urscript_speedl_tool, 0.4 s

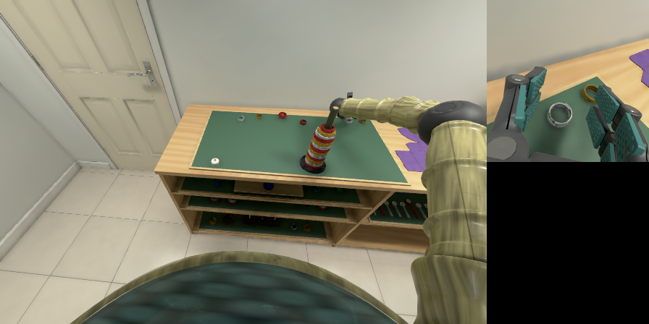R 613 600 927, 67 47 57, 64 1 -76, 63. Base. Camera 687, 0 74 67, 100 0 0

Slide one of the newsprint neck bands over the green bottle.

speedl(in_tool([-0.028, 0.005, 0.055, 0.00, 0.00, 0.00]), a=5)
rq_move(111)
set_base([0.000, 0.000, 0.000])
